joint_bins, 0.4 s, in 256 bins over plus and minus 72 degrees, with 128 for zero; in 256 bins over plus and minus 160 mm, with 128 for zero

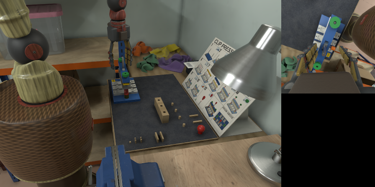R joints -31 -10 32 120 0 37 94, 352 191 132, 0 0 -100, -89 -45 0, 75. Torso joints 251. Camera 309 -720 551, 13 83 -55, 99 -15 0

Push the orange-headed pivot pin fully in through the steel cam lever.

127 130 130 128 127 125 164 144 128
